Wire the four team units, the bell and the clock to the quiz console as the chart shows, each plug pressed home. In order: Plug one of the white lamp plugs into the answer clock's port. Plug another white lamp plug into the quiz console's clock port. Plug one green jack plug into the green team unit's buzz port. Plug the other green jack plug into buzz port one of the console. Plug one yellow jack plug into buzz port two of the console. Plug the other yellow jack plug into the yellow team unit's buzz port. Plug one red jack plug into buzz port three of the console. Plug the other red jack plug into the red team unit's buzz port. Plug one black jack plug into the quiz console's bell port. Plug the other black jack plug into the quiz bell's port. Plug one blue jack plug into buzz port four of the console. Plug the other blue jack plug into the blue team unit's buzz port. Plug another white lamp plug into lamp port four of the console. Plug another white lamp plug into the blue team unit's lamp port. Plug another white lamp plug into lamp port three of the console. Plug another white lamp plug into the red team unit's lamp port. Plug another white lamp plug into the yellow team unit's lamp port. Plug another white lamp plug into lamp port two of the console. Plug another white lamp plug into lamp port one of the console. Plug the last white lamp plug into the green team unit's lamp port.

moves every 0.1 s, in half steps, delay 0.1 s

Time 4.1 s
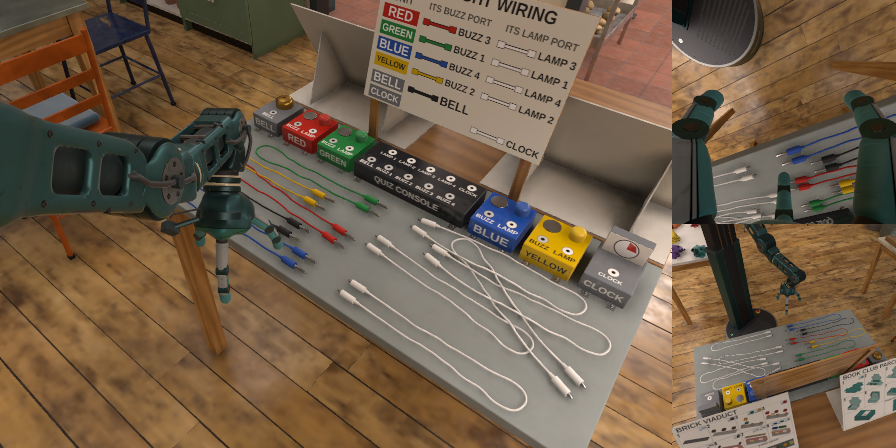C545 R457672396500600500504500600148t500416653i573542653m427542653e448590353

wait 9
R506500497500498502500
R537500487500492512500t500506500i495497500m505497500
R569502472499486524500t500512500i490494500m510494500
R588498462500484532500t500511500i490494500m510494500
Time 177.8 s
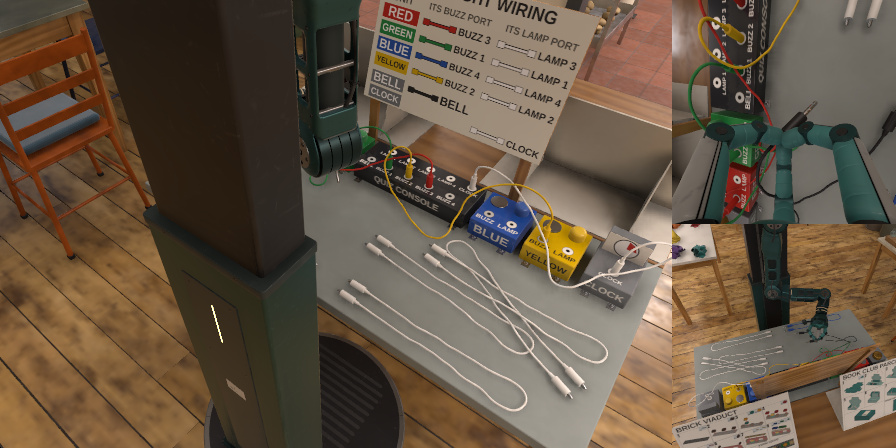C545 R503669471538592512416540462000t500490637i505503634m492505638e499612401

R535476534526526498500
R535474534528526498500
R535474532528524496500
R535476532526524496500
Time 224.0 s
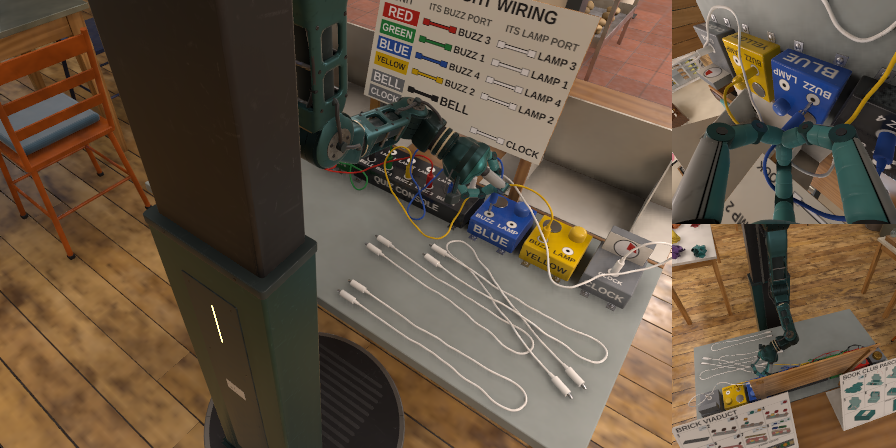C545 R586669441572569505462534586000t500490637i505503634m491505638e496612407

R498506498
R498510500
R500512500
R498512500
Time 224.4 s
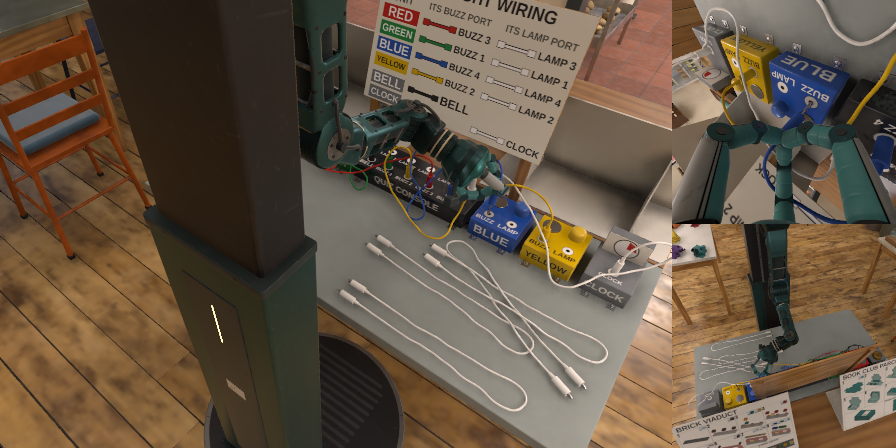C545 R586670440572569505462534586000t500490637i505503634m491505638e496612407

R496512499
R496510501
R498512498
R500512500
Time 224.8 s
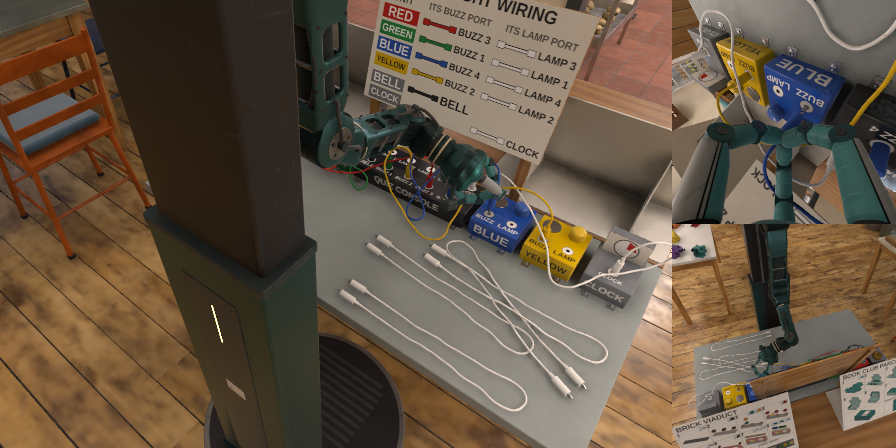C545 R586672440572569505462534586000t500490637i505503635m491505638e497612408

R500514500t500516487i485492486m520489481
R498516500t500517486i484491484m521488479
R500518500t500520483i481489480m524486475
R498518498
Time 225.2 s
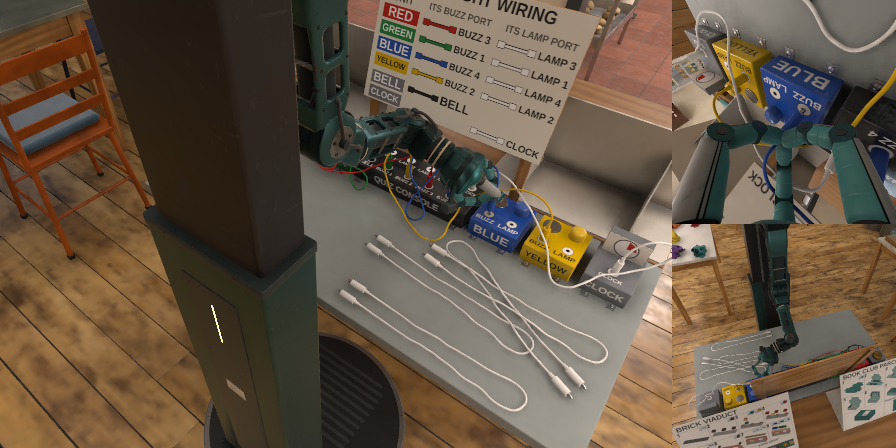C545 R586675441573569505462534586000t500490637i505503634m491505637e498612409

R496520499
R496522499
R496526499
R496530499
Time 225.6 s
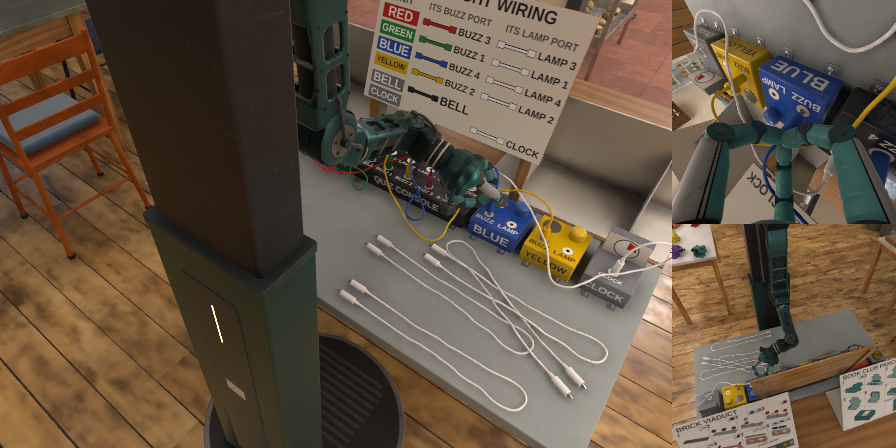C545 R586675441573568505463534586000t500490637i505503634m491505637e498612409

R496528499
hold
hold
hold
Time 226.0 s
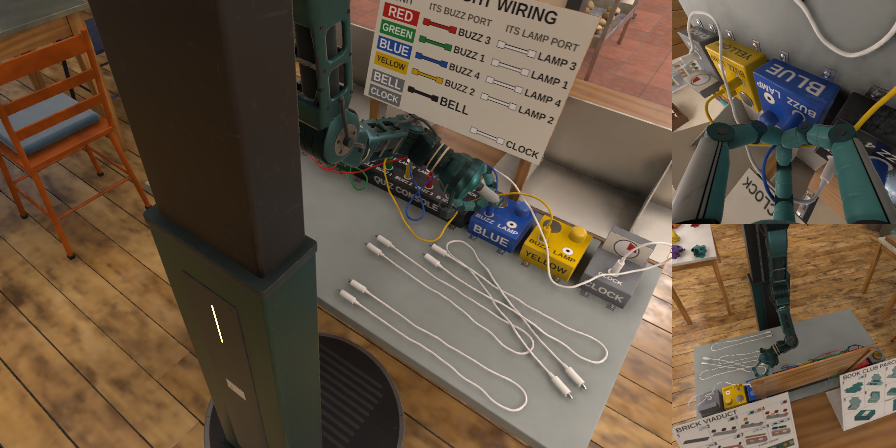C545 R586678441573568505463534586000t500490637i505503634m491505637e499612410

hold
hold
hold
R498502500500500502500
R499494504500500500500t500514487i487492486m518489481
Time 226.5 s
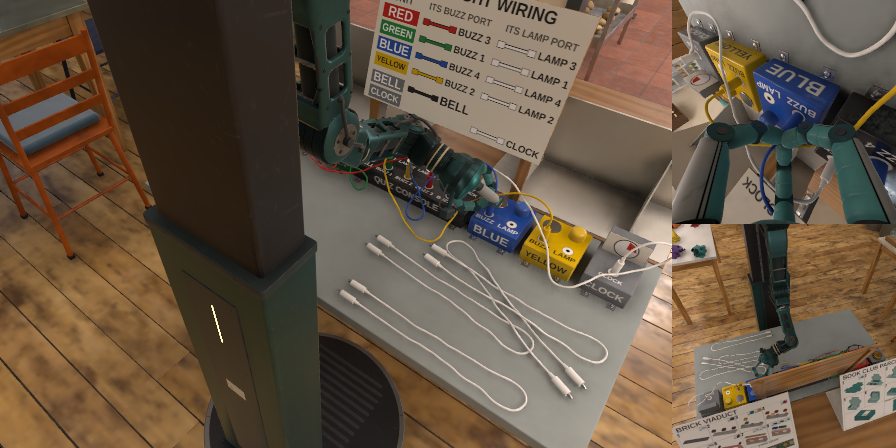C545 R586678441573569505462534586000t500490637i505503634m491505637e499612410

R499492504t500502495i500500496m505497492
R497490505t500491500i511506501m494504498
R484482502t500489500i512507502m491505499
R467474498t500489501m489506502
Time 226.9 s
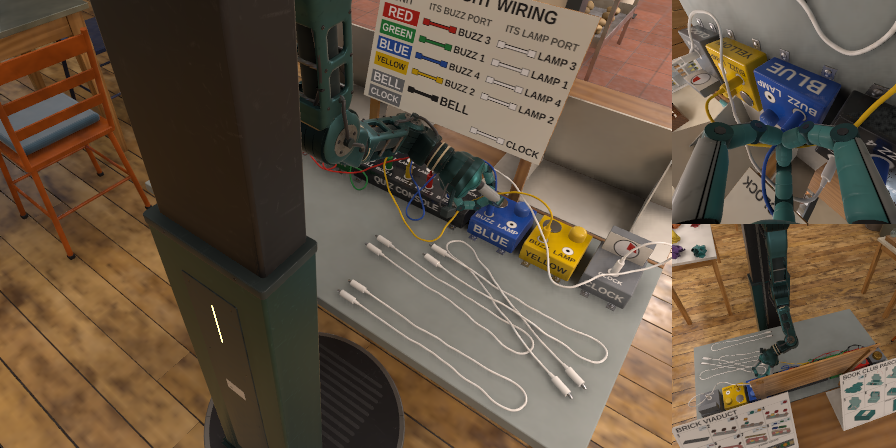C545 R586677441573569505462534586002t500489636i506504633m492505635e498612410

R455462498t500496500m491505502
R453458494500500502500m494504501
R458472486506508511500
R467494478509516523500
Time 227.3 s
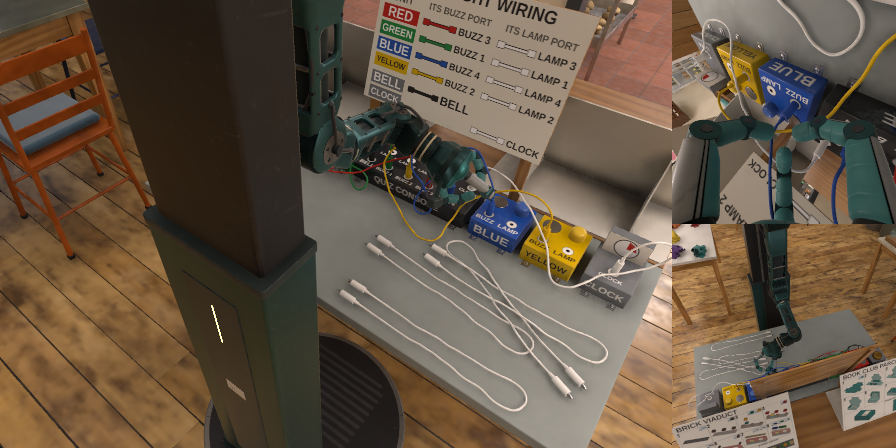C545 R576669440572570505462533587025t500480637i517510636m481511636e492612401

R474506475510518529500
R476512473511518533500m500500501
R478514471511518533500m501499500
R484516470511518533500m503498500
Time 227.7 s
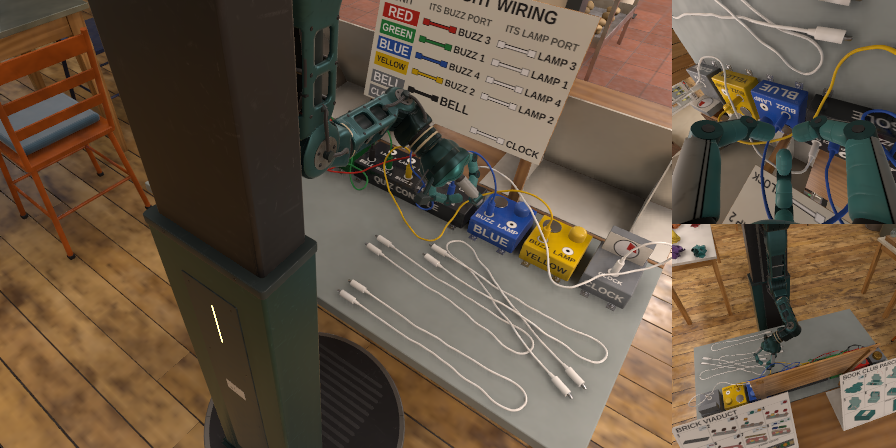C545 R571670435558581502468521592026t500480637i517510636m479512637e491612401

R488518469508518531500
R492518471510518531500m503498500
R494518471511520533500
R498518472511520533500
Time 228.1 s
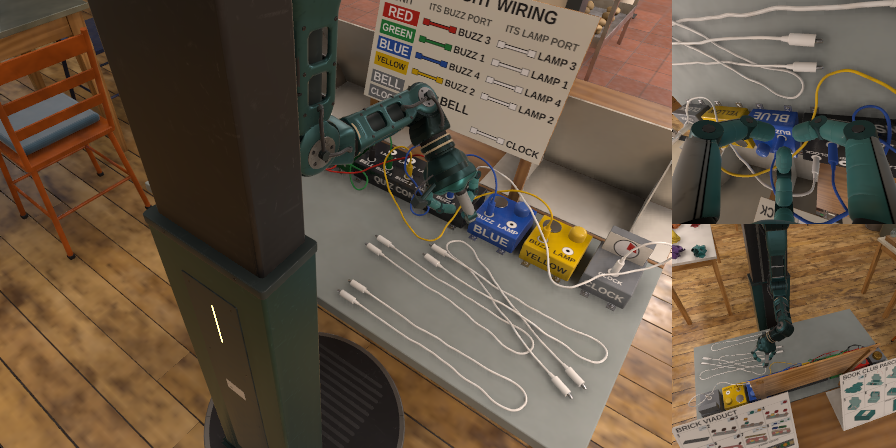C545 R567674429538592502477507597024t500480637i517510636m482510637e491612403

R498518474510518531500
R496518474512518531500
R497516476513518533500
R499514476513516533500
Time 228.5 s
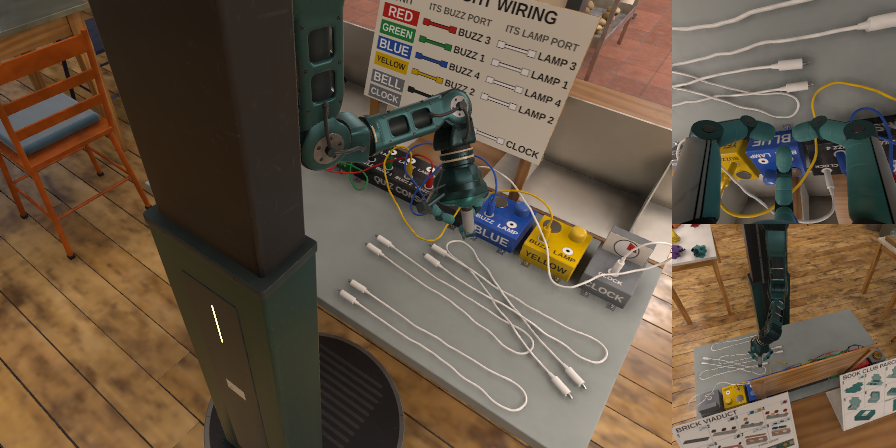C545 R566678423517598507490495599023t500480637i517510636m483510637e496612407

R499514476512516531500
R498514474512516531500
R496512472513516533500
R496510470515516532500
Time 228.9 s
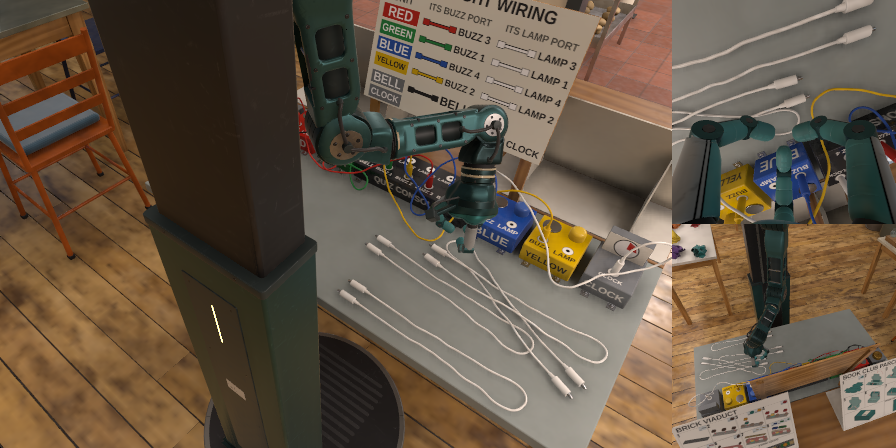C545 R565681419496599516504485599023t500480637i517510636m483510637e505612410

R496510470514516530500
R496510468514518530500
R491508467514518530500
R490504469516516528500
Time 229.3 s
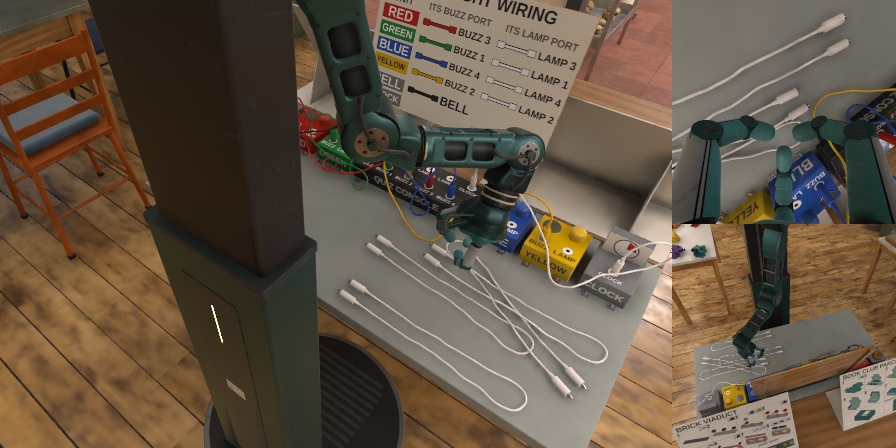C545 R564684413476593528521477595023t500480637i517510636m483510637e517610409

R490502475513512524500
R492500483511510519500
R495500491
R497500496501502504500
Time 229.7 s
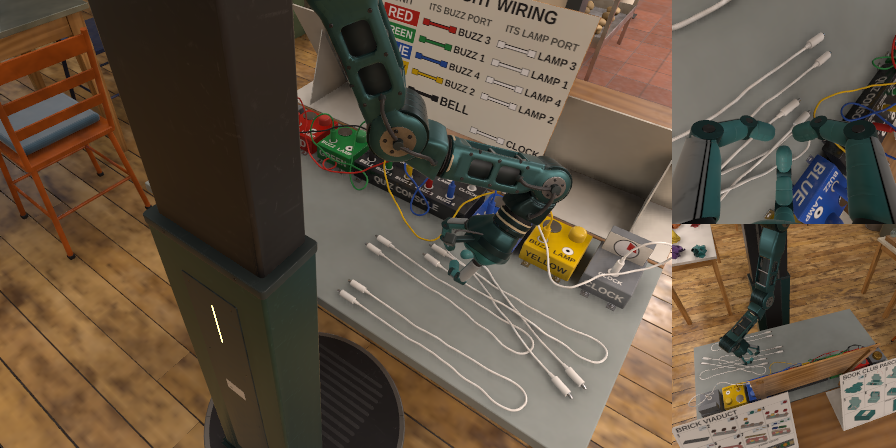C545 R561684408464584540534472590023t500480637i517510636m483510637e527607405

hold
hold
R500502500
hold
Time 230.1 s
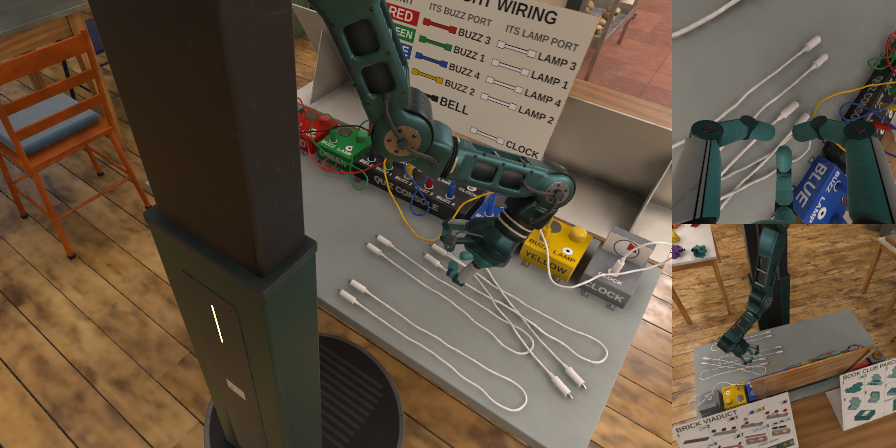C545 R561684407463583541536472589023t500480637i517510636m483510637e528606404

hold
hold
R488522516
R476542530
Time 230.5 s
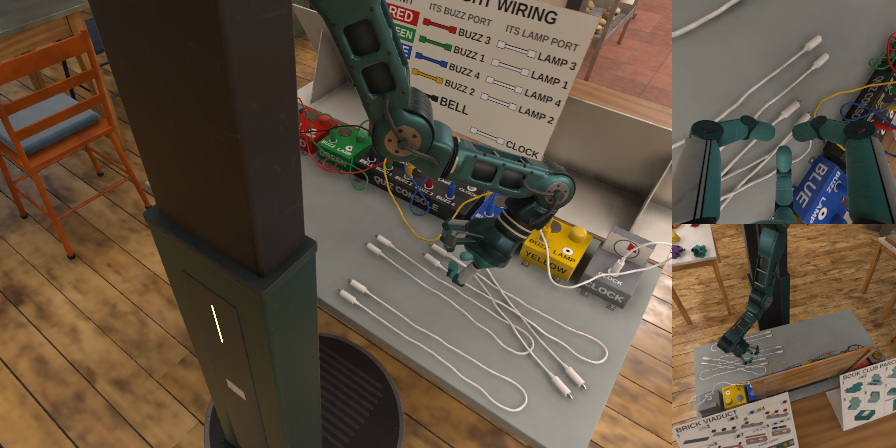C545 R561684407463583541536472589023t500480637i517510636m483510637e528606404

R474546532
R483538523
R489526512
R495518507
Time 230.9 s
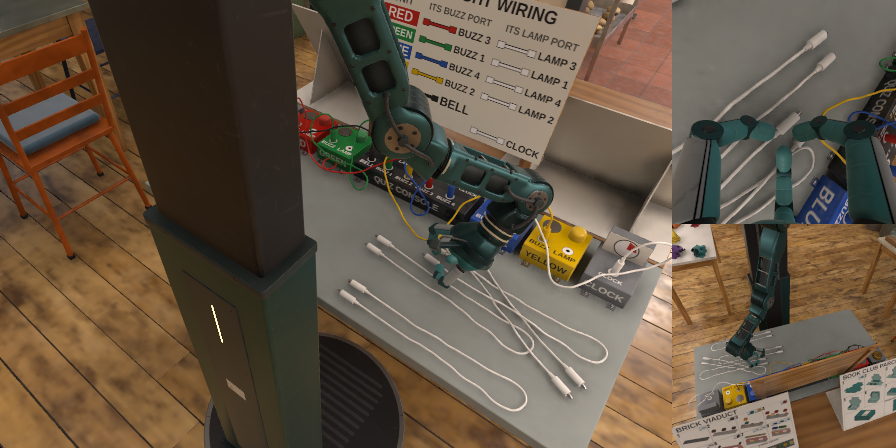C545 R556693413462583541536473589023t500480637i517510636m483510637e528606406

R498512502
hold
Rm499501500
hold
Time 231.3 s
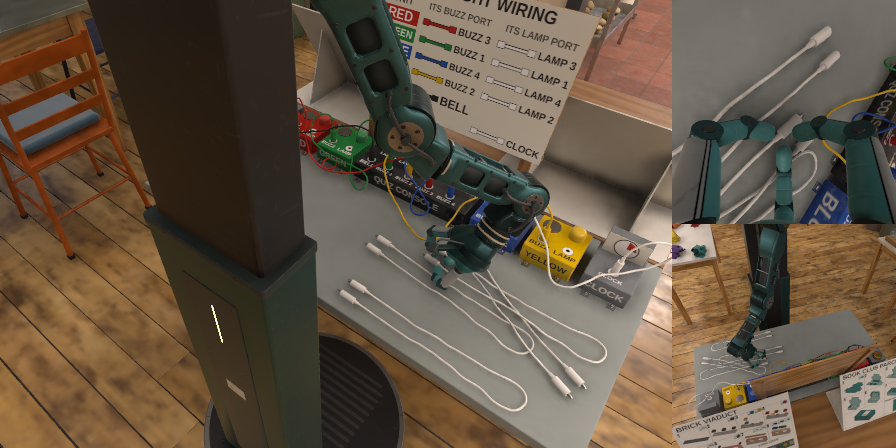C545 R556695413463583541535472589022t500480637i517510636m484509636e529606407

Rt500501500
hold
R498502500t500503500i498499501m501499501
R498504498t500505500i496498501m503498501
R498506498t500505500i496498500
Rt500505500i495497499m504498500
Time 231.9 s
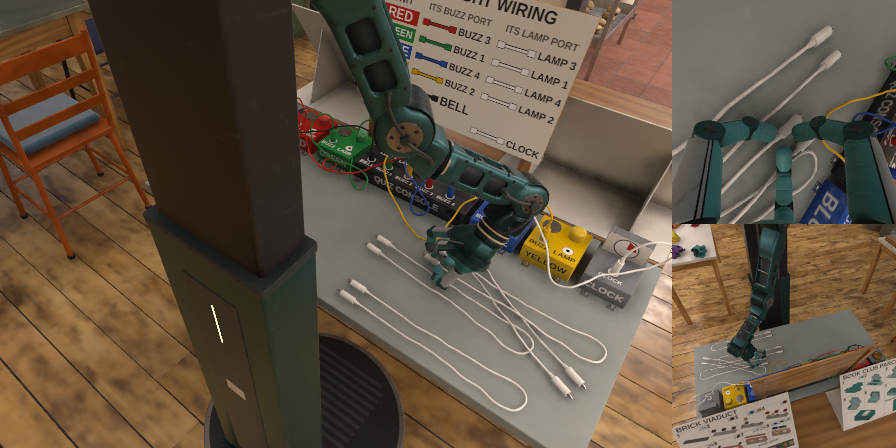C545 R556695413463584541535472589017t500484637i515509637m485509637e529606407

Rt500504500i495497499m504497500
R494504499t500504500i495497500m504497500
Rt500504500i496498500m504497500
Rt500505500i496498500m505497500
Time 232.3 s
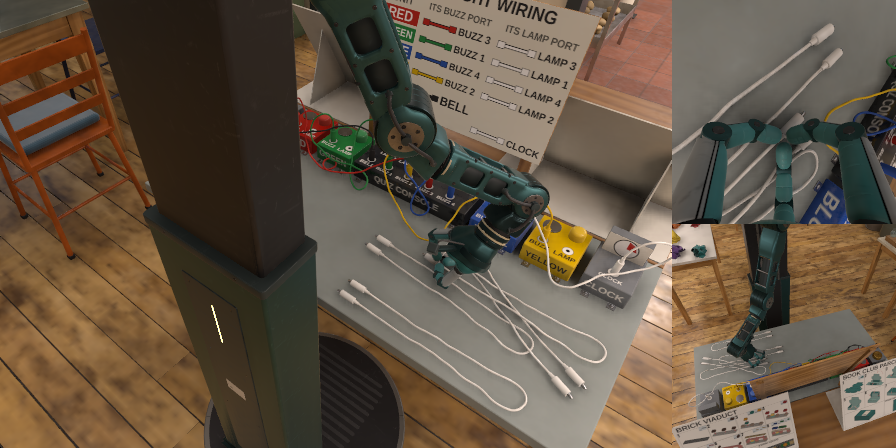C545 R557695413463584541535472589007t500489637i509505637m489507637e529606406

Rt500501499i499499499m501499499
Rt500505496i494496496m507496495
Rt500506496i493496496m508495494
Rt500506496i493496496m509495494
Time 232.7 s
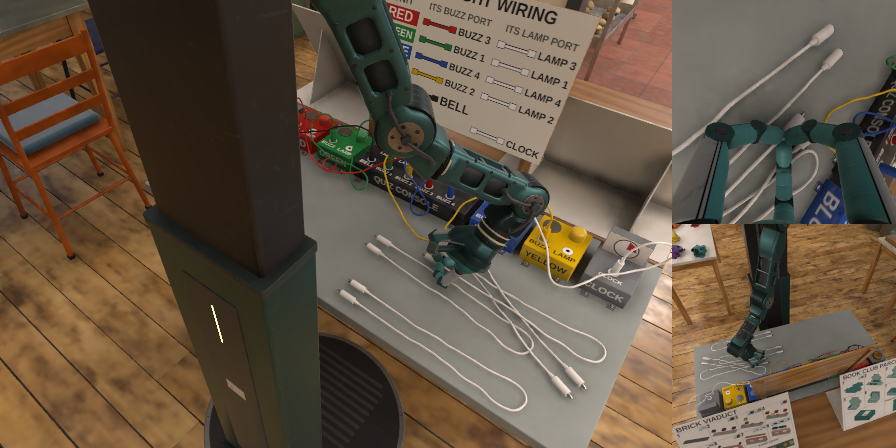C545 R556695413463584541535472589005t500490637i508505636m489506637e529606406

R494502501t500506496i494497497
R494496501i494497496m509495493
R494488501t500507495i494496495m510494493
R496476501t500508495i493496495
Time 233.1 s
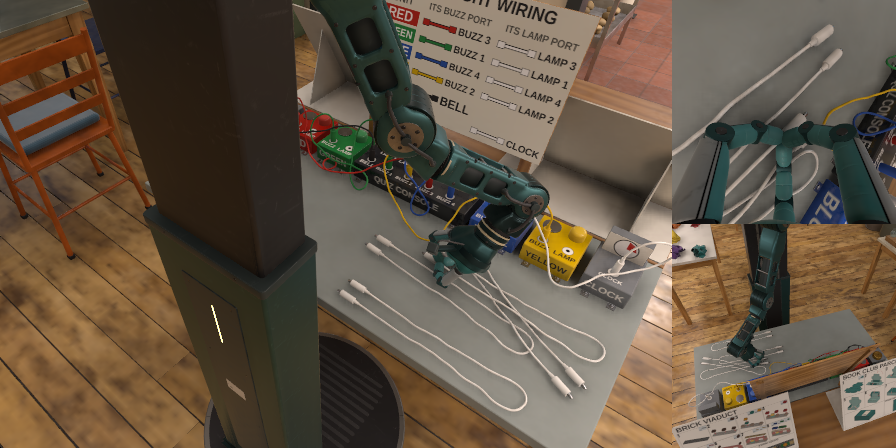C545 R556695413463584541535472589001t500490637i505503635m490506637e528606407

R498466500t500508494i492496494m511494492
R500474500t500509494i491495494m511493491
Rt500510493i491495493m512493490
Ri490494492m513493489
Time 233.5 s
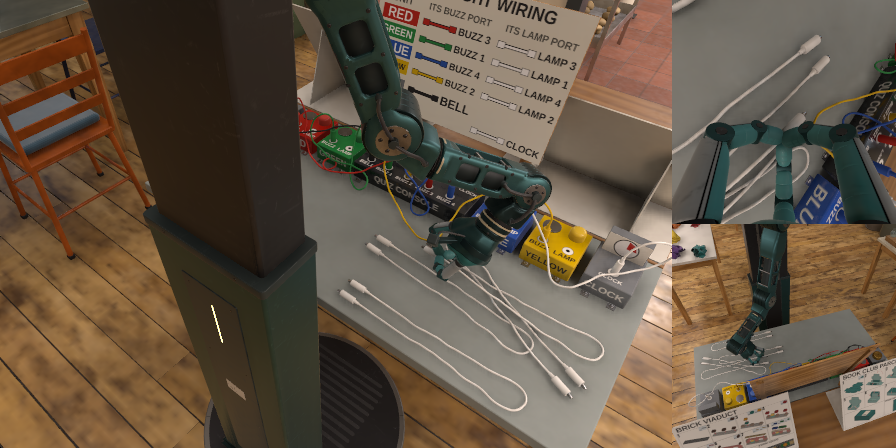C545 R556690413463584540536473589001t500490637i505503635m491505637e524608407

hold
Rt500511492i489494491m514492488
Rt500512491i488493490m515491487
R500498502500498498500
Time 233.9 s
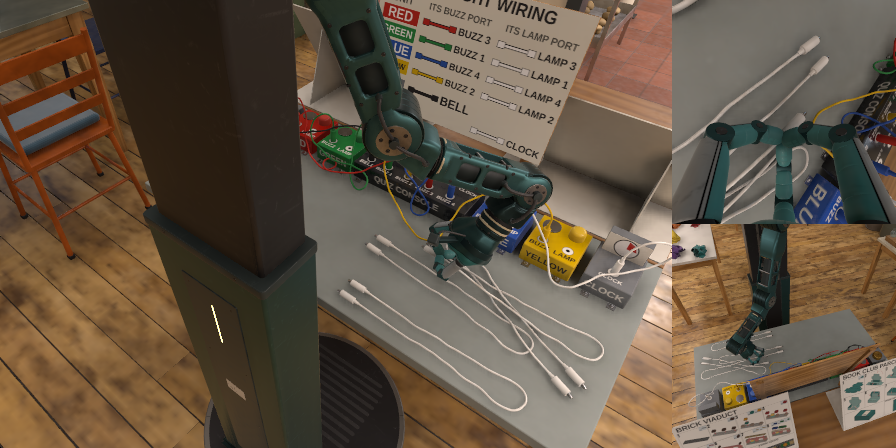C545 R556690413463583541536472589001t500490637i505503635m491505637e524608407

R508486511501488490500t500513490i487493489m516491486
R513474522503476481500
R514466530503472477500t500514489i486492487m517490484
R513464535503470475500
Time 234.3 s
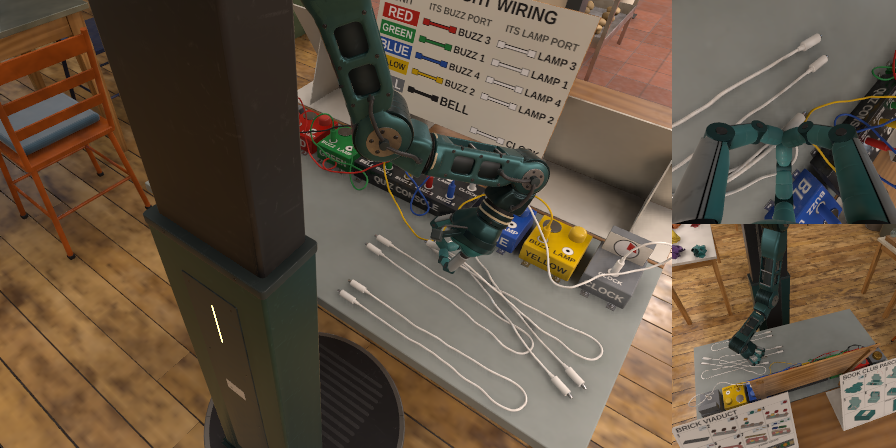C545 R558686416466586538523469592001t500490637i505503635m491505637e520609408

R513464537503470475500
R515464538503472475500t500515488i484491486m519489483
R515462538503472475500t500514489i485492487m518490484
R513462539505472475500
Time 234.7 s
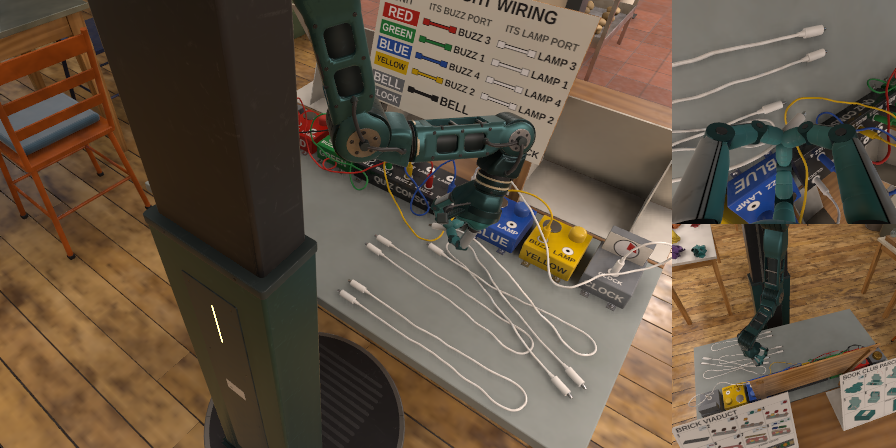C545 R561679424474591532497466594001t500490637i505503635m491505637e512611410

R513464539505472475500t500515489
R515464538503472475500t500516488i484491485m519489482
R515462536503472475500t500515488i485491486m518490483
R515462536502472473500
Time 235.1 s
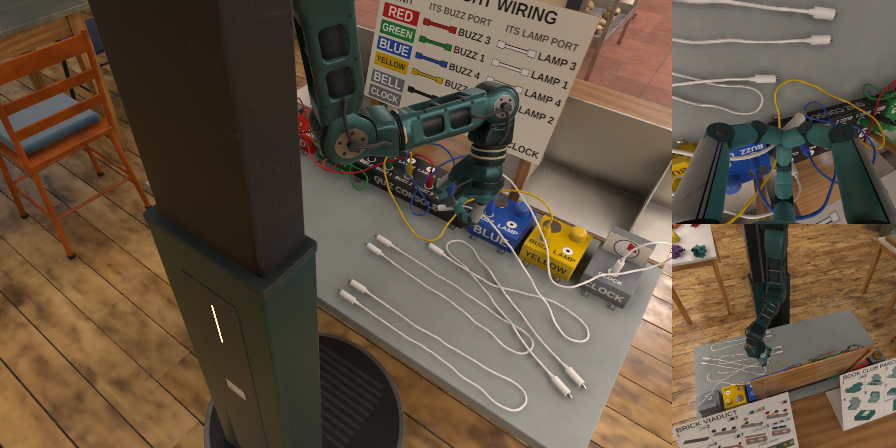C545 R565670433486595530469467589001t500490637i505503635m491505637e505612410

R513462537503470475500
R513462537503470475500
R513460539503472475500
R512460541503472475500
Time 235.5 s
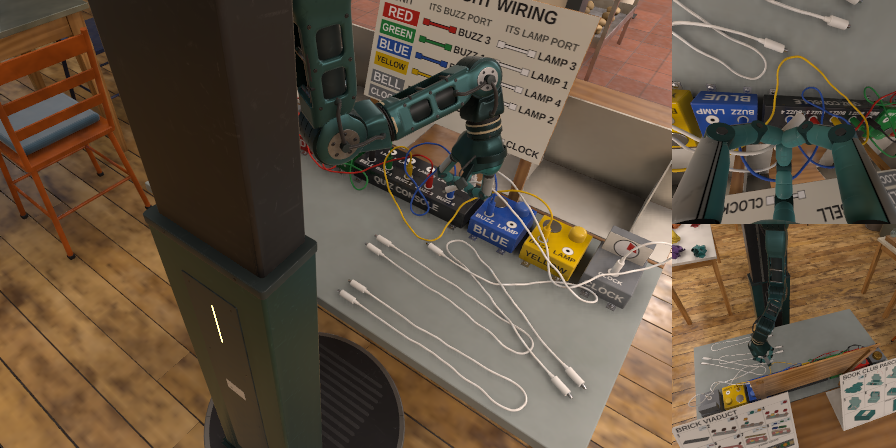C545 R568663439496596529448473581001t500490637i505503635m491505637e502612410

R512462545503472475500
R513466549502472473500
R511472553504472473500
R509478553504472473500
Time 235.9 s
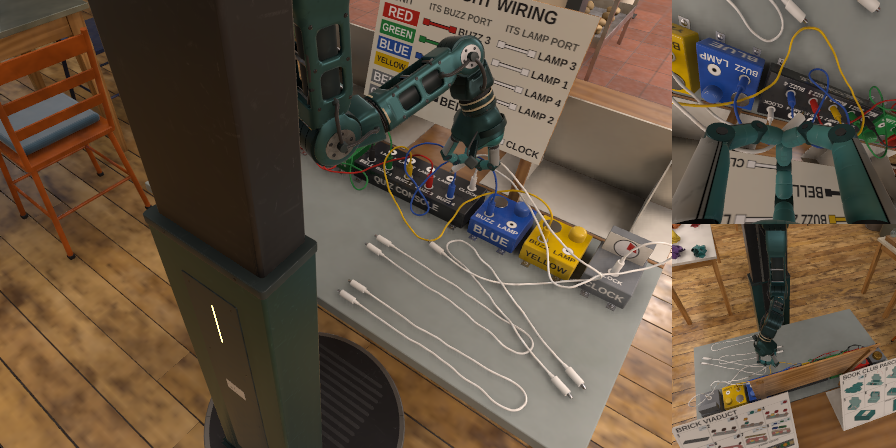C545 R570655449507595531429484568001t500490637i505503635m491505637e499612409

R509488553503472475500
R509498553503472475500
R509510551502472473500
R507522548502472473500t500516488i484491485m519489482
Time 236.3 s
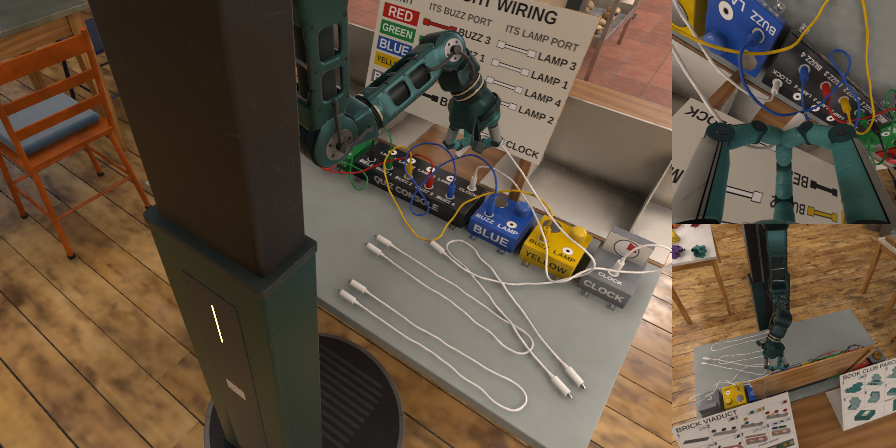C545 R573653460518592535414497552001t500490637i505503635m491505637e498612408

R502534546501470476500t500517486i482490483m521488480
R498542541501472476500t500519484i480489480m523487477
R494546527502476473500t500520483i479488478m524486475
R492546517504478473500
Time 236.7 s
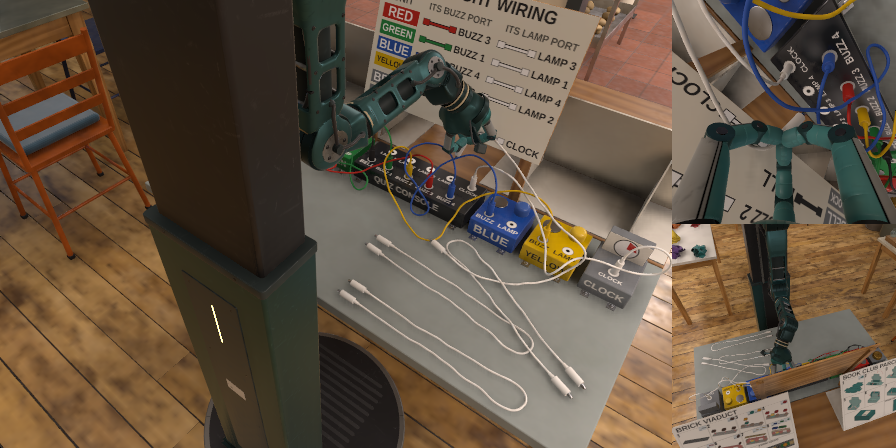C545 R573660470526588539407513533000t500490638i505503635m491505638e495612406

R489548512504480473500
R491546509503482475500
R493538505502488484500
R496524503t500519484i481489480m523487477
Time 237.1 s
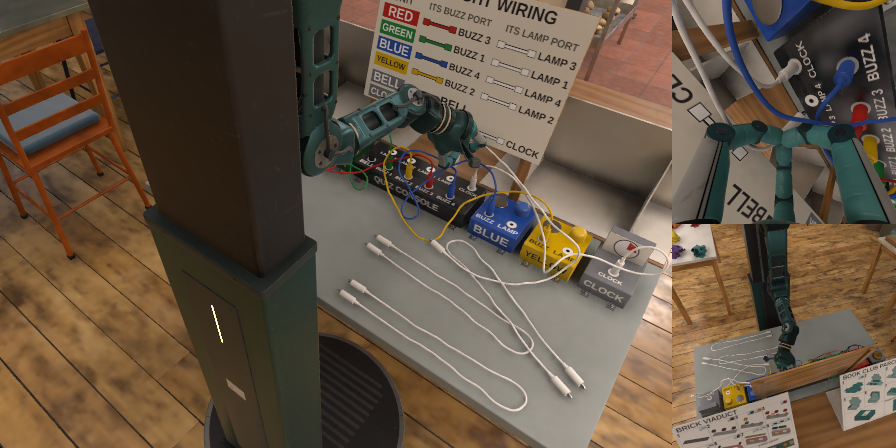C545 R572670472536582545407529520000t500490638i505503635m491505638e492612402

R500512500t500515488i485491486m519489483
R500506500
hold
hold
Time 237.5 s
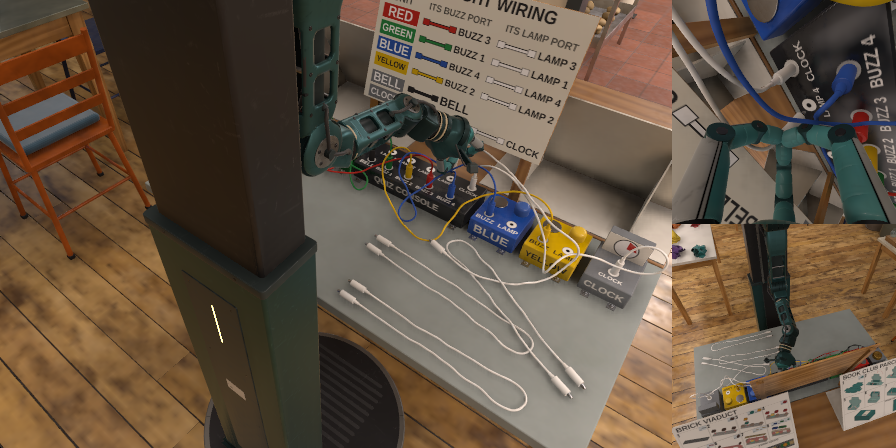C545 R571672473536581546407531520000t500490638i505503636m491505638e492612402

hold
R502502500500502500500
R502508500502504502500
R502512500503506504500
R504512497503506504500
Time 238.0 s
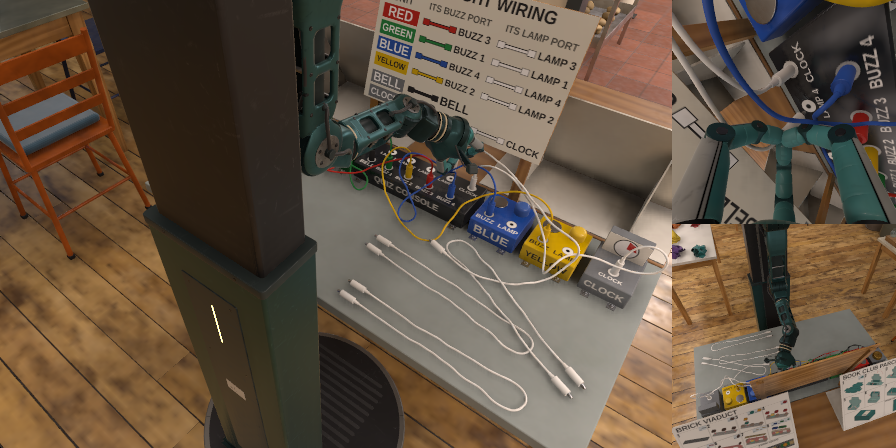C545 R572673473537581546407530521000t500490638i505503636m491505638e492612403

R502510498
R500512498
R498510498
R495506495
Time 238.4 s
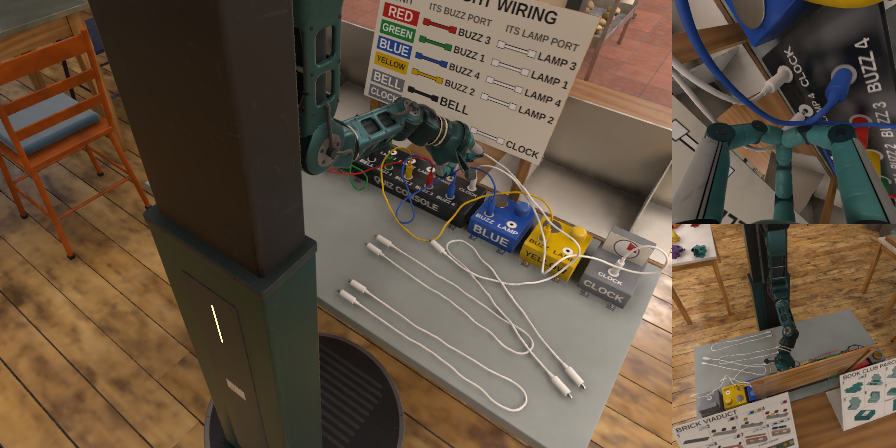C545 R572675472537581546407528524000t500490638i505503635m491505638e493612403

R493506491t500516487i484491484m519489481
R490508489t500518486i482489482m521488479
R492510489t500519484i480488479m523487476
R493514491t500520483i479488478m524486475
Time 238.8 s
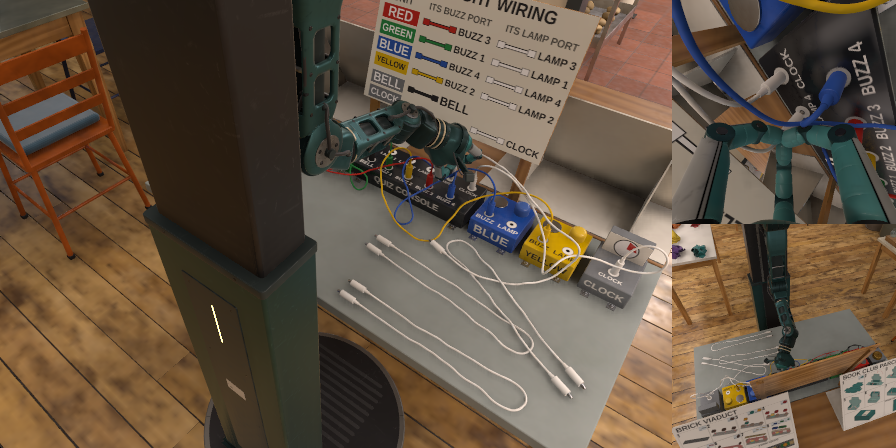C545 R571676471537581546407528524000t500490638i505503636m491505638e492612402

R495518491
R495522493
R497524492
hold
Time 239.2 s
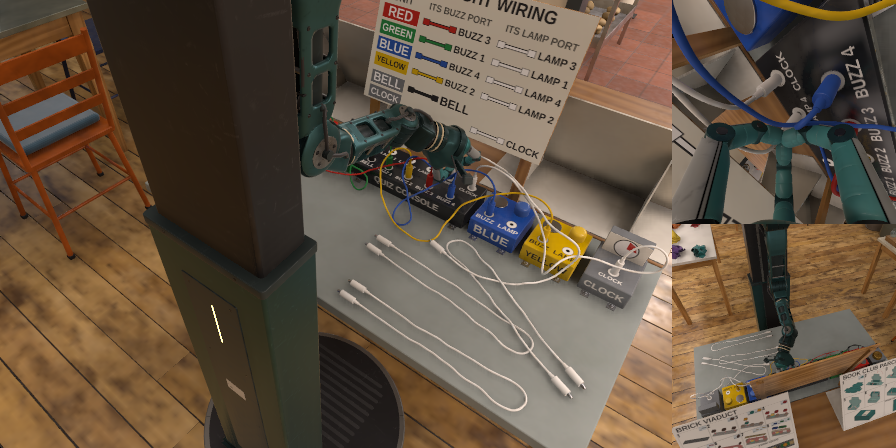C545 R570677470537580547407529524000t500490638i505503636m491505638e491612402

R497516496
hold
hold
R498504500498500500500t500518484i481489480m522487477
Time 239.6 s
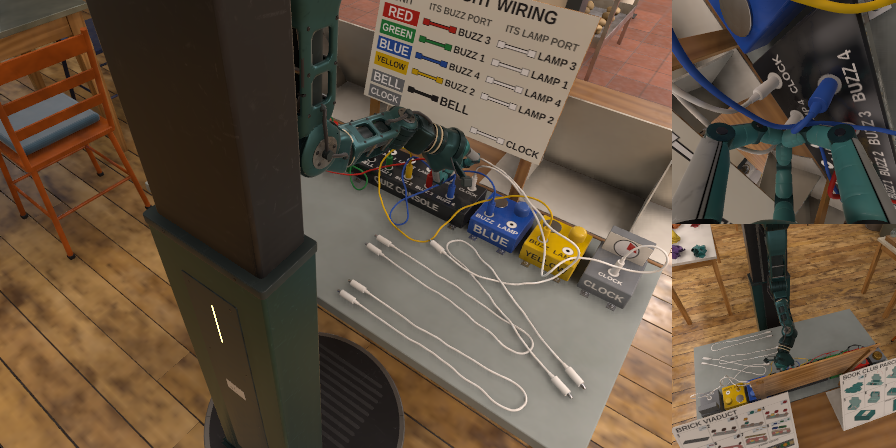C545 R570677470537580547407529524000t500490638i505503635m491505638e491612402

R498496502500500500500t500509491i491495490m512493487
R499494504t500495498i506503498m498501496
R498490502t500490500i512507501m492505499
R490482489t500488501i514508502m490506500
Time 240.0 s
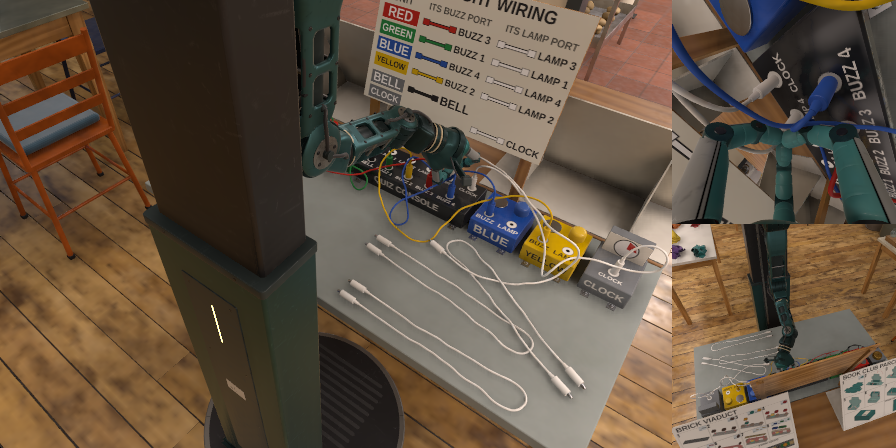C545 R570677471537580547407529524002t500489636i506503633m491505635e491612401

R480474474t500490501i513508504m492505502
R473462465t500497500i509505502m497502501
R472456461500502500500t500501499i503502500
R491458461499512506500i498499500
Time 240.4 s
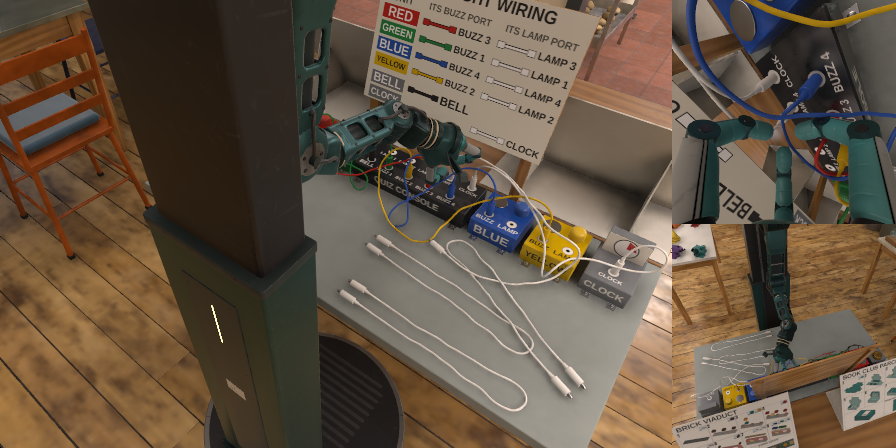C545 R566670465537580547407529524027t500478637i520512637m482510637e486611397

R509462466500526512500
R514470470500532516500i497498500
R508478471499530520500
R502486469499528524500
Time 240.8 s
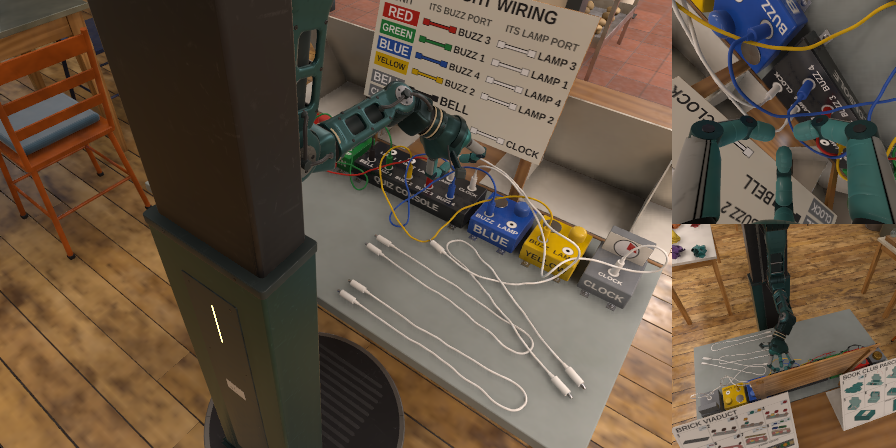C545 R567663458538583540411521540024t500480636i518510637m483510637e484610394

R500490468499528524500
R497498466500528526500
R497506466500528526500
R499512464500528526500
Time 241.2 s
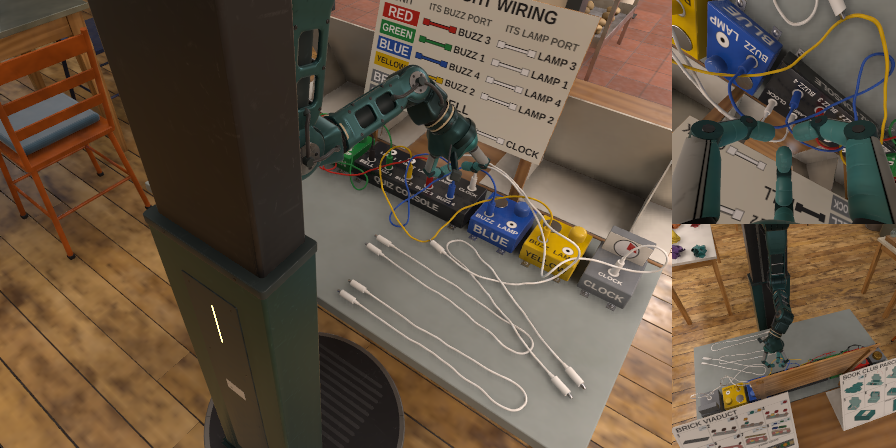C545 R566662451529590534418505558023t500480636i517510637m483510637e485611397

R501518464501528524500
R501522462501528524500
R501524464501528524500
R501524464499528524500
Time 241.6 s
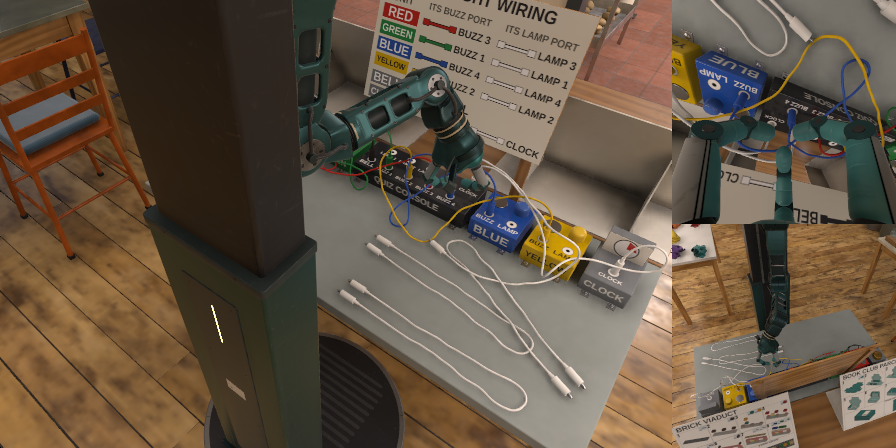C545 R566666443519593530432491573023t500480636i517510637m483510637e487612401

R499526464499528524500
R499526466501530524500
R498524468501530524500
R496522470501528524500
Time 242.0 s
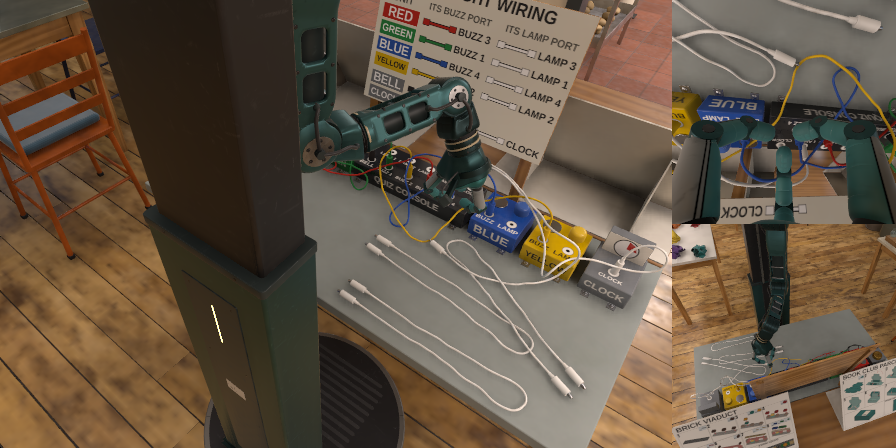C545 R565671436509596528451479585023t500480636i517510637m483510637e492612405

R494520471501528524500
R494518471502526526500
R494516473502526526500
R496516474502526526500
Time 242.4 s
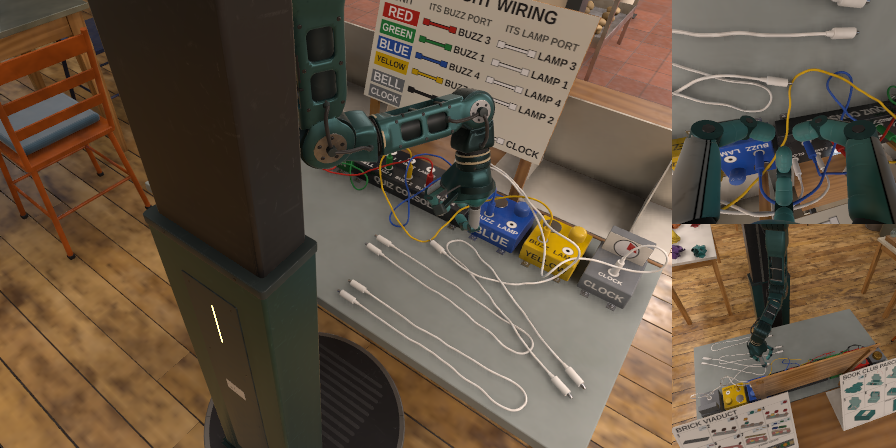C545 R564676429497596529473471592023t500480636i517510637m483510637e498612408

R498516474502528526500
R500514474502528526500
R500514474501528524500
R502514473501526524500
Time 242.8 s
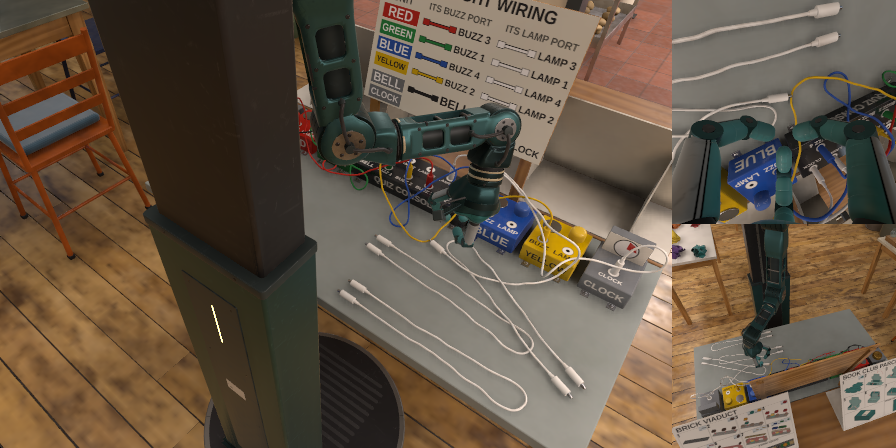C545 R563679424485594532498467594023t500480636i517510637m483510637e506612409

R503516475502526526500
R505516477502528526500
R505516479501528524500
R505514481501528524500
